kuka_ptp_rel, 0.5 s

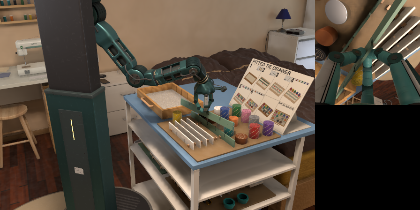R joints 85 30 81 29 -82 134, 176 -499 121, 0 -1 -100, -81 59 0, 0, tips 0 -12 152, 6 3 150, -5 3 151. Torso joints 700. Base. Camera -1150 -758 724, 86 32 -39, 34 -94 -3

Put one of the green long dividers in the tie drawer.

PTP_REL {A1 -3.17, A2 10.25, A3 -12.83, A4 11.13, A5 -19.25, A6 -31.13}
GRIP(34.8)
